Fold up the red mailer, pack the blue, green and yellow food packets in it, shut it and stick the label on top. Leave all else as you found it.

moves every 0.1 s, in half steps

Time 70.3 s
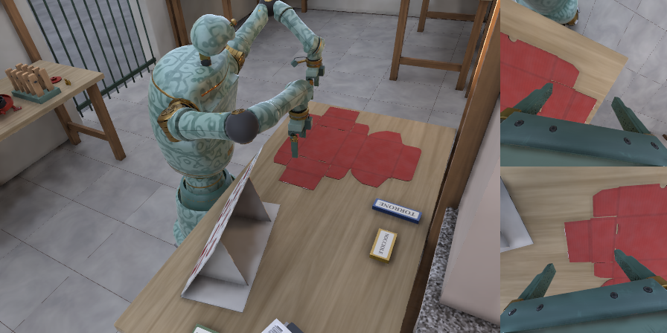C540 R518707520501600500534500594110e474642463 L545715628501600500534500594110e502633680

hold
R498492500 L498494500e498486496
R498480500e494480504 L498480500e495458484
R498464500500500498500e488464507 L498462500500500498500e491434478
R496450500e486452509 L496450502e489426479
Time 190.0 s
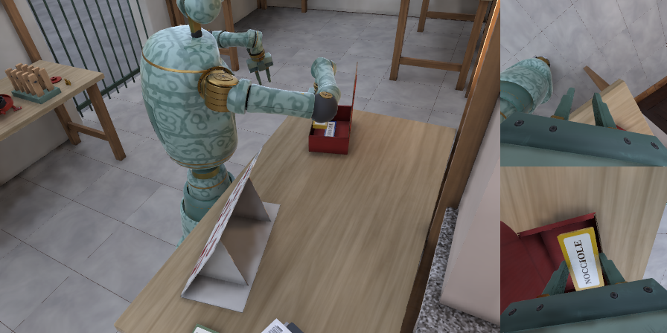C540 R547715574499600499404499528055e534657503 L491710652516599506597483518034e427668693

R567532558502496498500
R533570524
R510588503
R502578496
R502556496
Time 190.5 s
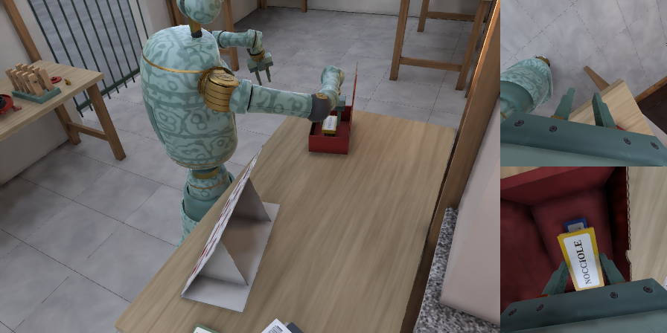C540 R556731582499600500403499526055e531666515 L491710652516599506597483518034e427668693

R502536496
R500518498
hold
R500500498
R500500498
hold
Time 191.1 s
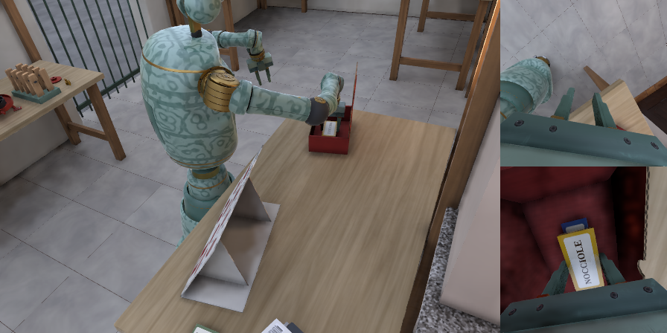C540 R556736582500600500404500526055e530669515 L491710652516599506597483518034e427668693

R500500498500500500510
hold
hold
hold
R500498500500500500505
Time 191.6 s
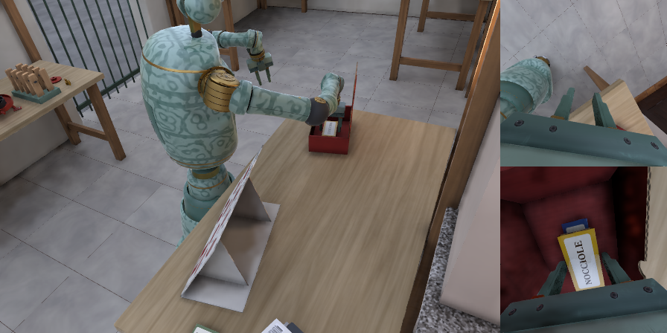C540 R556736582500600500404500526070e530669515 L491710652516599506597483518034e427668693

hold
R498484500
R498462500
R500436500
R500414500
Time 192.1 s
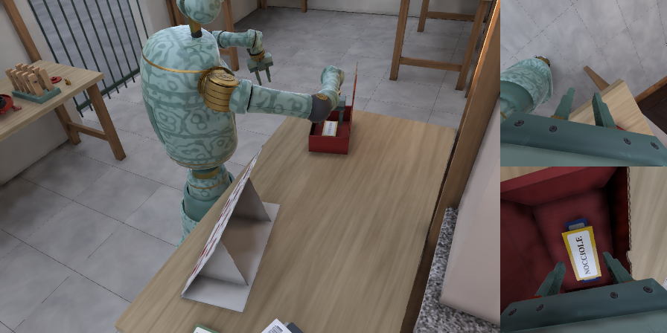C540 R556726582500600500404500526070e532665514 L491710652516599506597483518034e427668693

R500422500
R498458500
hold
hold
hold
R457490482
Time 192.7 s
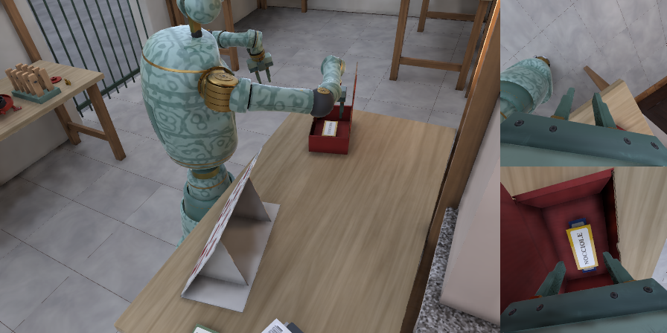C540 R556719582500600500404500526070e533659513 L491710652516599506597483518034e427668693

R414480465
R393474456
R393474456
R394474458
R402478461
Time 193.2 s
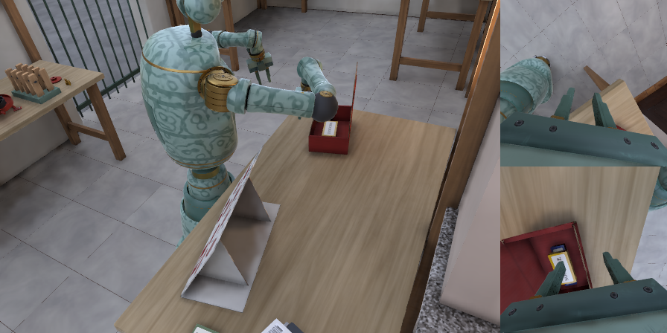C540 R531713572501600501404501526070e534655499 L491710652516599506597483518034e427668693

R434486474
R475494489
hold
hold
B500500499
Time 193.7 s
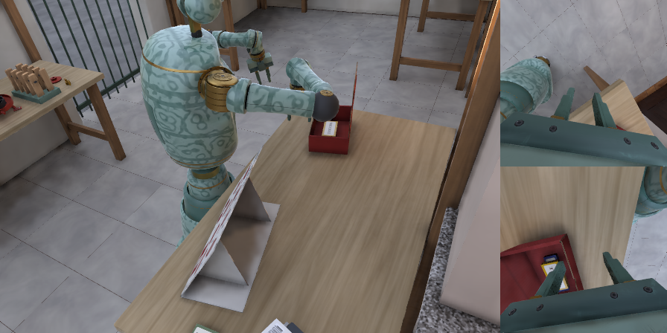C540 R523711569500600500404500526070e534653497 L491710652516599506597483518034e427668693

B501500492
B501501480
B502502465
B504503451
B505503441
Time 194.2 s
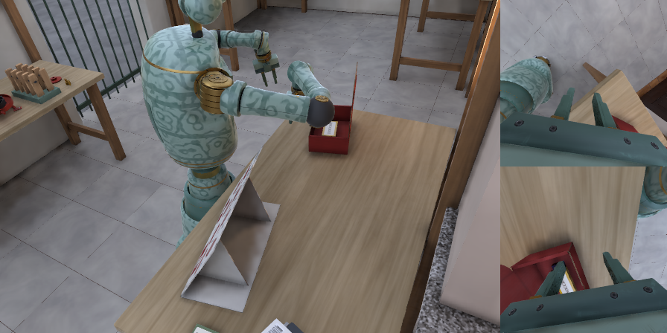C540 R524711560500600500406500535070e528653487 L500710645517598504598483509034e440668693

B505503433
B505503428
B505503426
B505503427
B505503433
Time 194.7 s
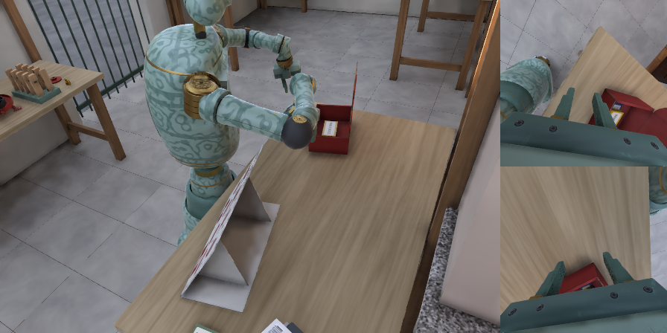C540 R523711535500600500419500558070e508653464 L522710624517599500597483483034e476668685

B504503440
B503503451
B503502465
B502501479
hold
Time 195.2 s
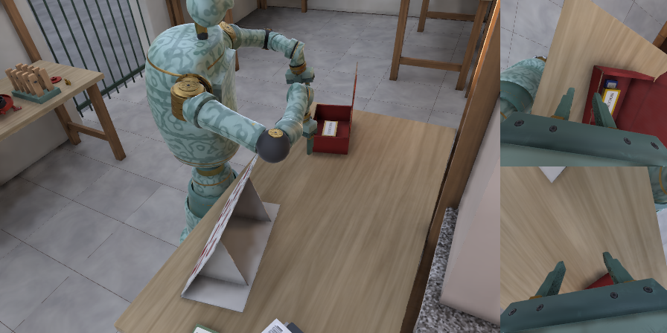C540 R519711520500600500429500571070e493653453 L533710608517599497593483468034e497668676

hold
hold
hold
hold
R526466465500508498500
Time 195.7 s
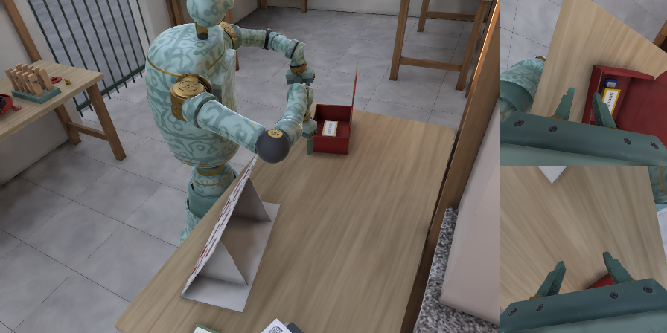C540 R519711520500600500429500571070e493653452 L533710608517599497593483468034e497668676

R550434429498516498500
R551424403498520496500
R534432390500522496503
R516442383500520496500
R503446376498520496500
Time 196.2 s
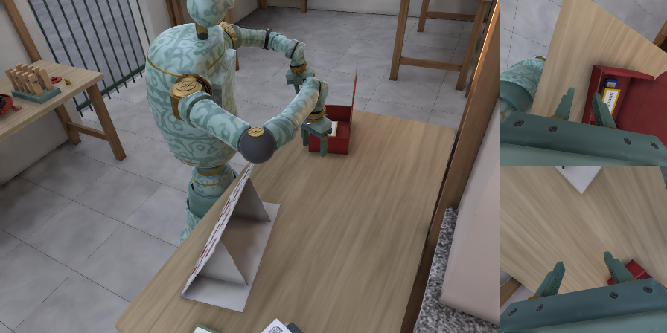C540 R529694495503600500442502582073e481642439 L533710608517599497593483468034e497668676

R493452374498520496500
R485458375498520498500
R481464373498520498500
R479468371498520496503
R473472373498520496500
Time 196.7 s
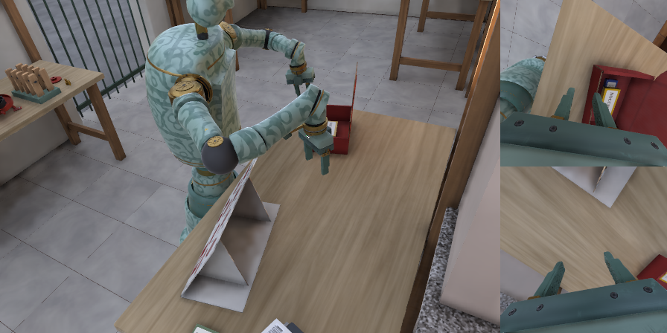C540 R525683461506600498458504591076e459638427 L533710608517599497593483468034e497668676

R467474372498520496500
R463478374498520496500
R459482372498522496500
R457486374500522496500
R453490376500520498503
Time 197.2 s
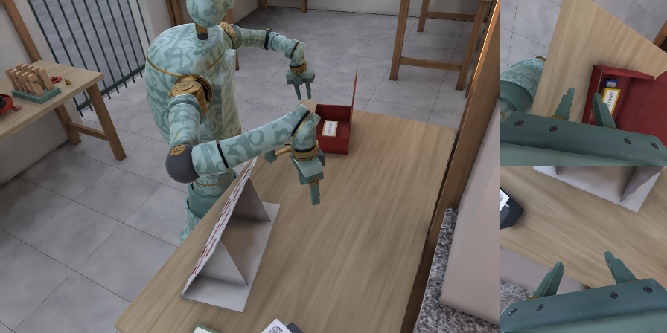C540 R515678427509600497477505597076e439638422 L533710608517599497593483468034e497668676

R449494377500520498500
R445498377498520496500
R441504381498520496500
R437508383500520496500
R434514387500520496500
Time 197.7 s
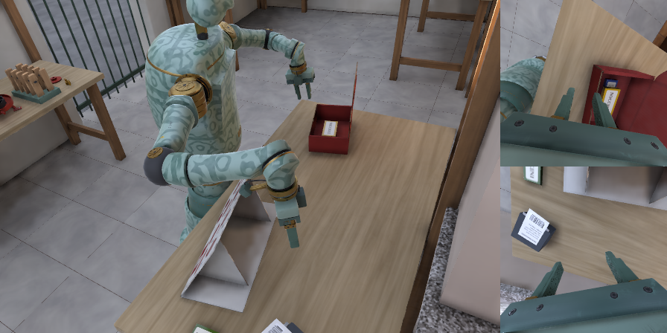C540 R499678395512599496495505600079e426638422 L533710608517599497593483468034e497668676

R428520388498520496503
R424528394498520496500
R418538400500520496500
R413550413500520496500
R410558425500520494500
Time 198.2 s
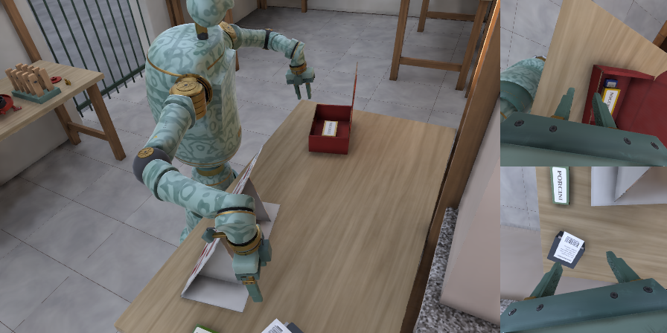C540 R478687368514599495514504599082e420638423 L533710608517599497593483468034e497668676

R407570443500520494500e464510506
R406582461500520496500e458512508
R409590481500520496500
R412592497500520496503
R423588514502518496500
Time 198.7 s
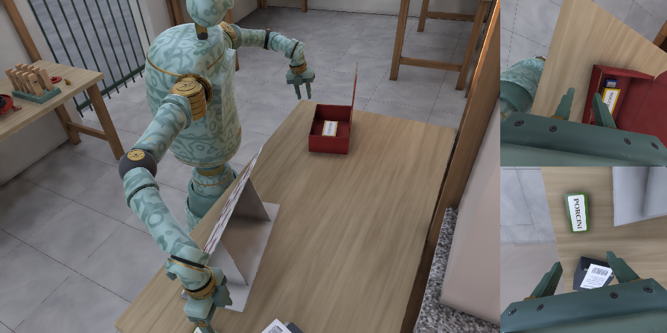C540 R454709359517598492532502595082e409640425 L533710608517599497593483468034e497668676

R437576524502516496500
R457554522502512498500
R475532515
R488514507500502500500
R496504502
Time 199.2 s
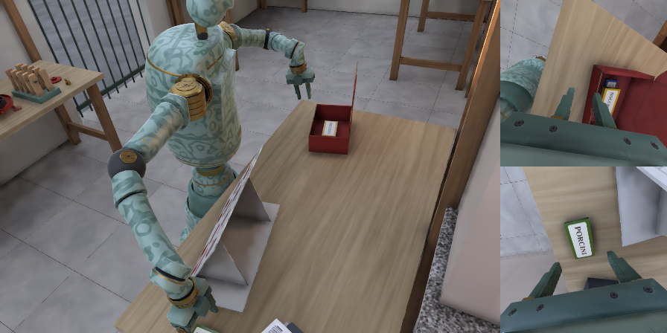C540 R444722364519598491540500592085e402641428 L533710608517599497593483468034e497668676

hold
hold
hold
hold
R498536498500502500500
R496570496500504498497
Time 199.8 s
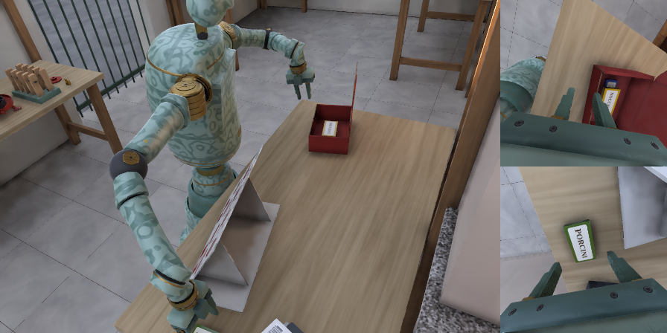C540 R443728364519598491541500591085e403642427 L533710608517599497593483468034e497668676

R498576496
R498562498500502500500
R498542498
R498524498
hold
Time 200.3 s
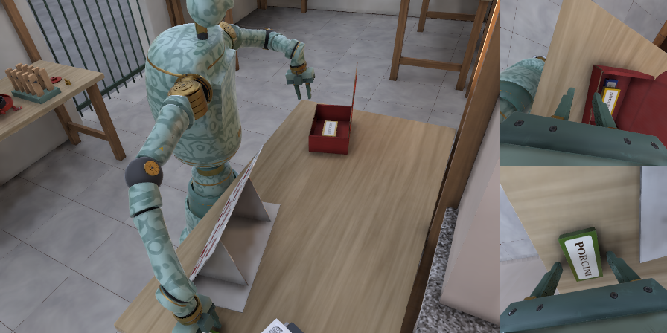C540 R443740363519598491542500591082e412646425 L533710608517599497593483468034e497668676

R498502500500500500497
hold
hold
R500500500500500500497
hold
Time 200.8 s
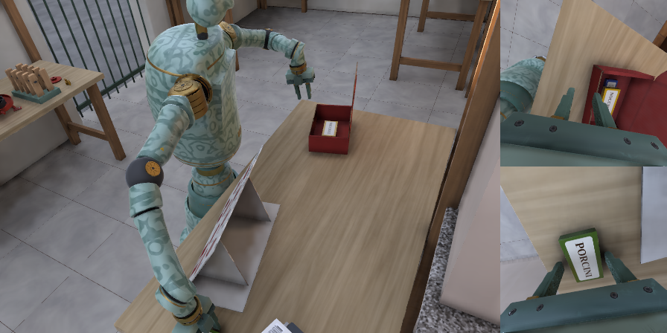C540 R443740363519598491542500591076e413646425 L533710608517599497593483468034e497668676

R500500500500500500497
hold
R500498502500500500497
hold
R500500500500500500497
